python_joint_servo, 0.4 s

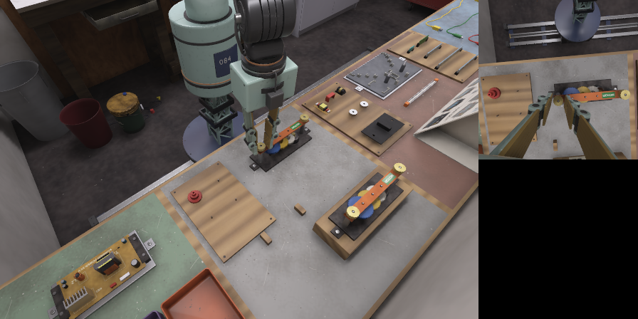R joints 23 36 117 0 27 170, 649 -268 94, 0 0 -100, 23 97 0, 34. Torso joints 167. Camera 1000 -601 648, -49 36 -79, 63 77 -4
arm.servo_j([0.409, 0.635, 2.035, 0.004, 0.473, 2.959])
arm.gripper.move(0.034)
torso.move(0.167)

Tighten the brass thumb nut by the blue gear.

arm.servo_j([0.409, 0.635, 2.035, 0.002, 0.474, 2.538])
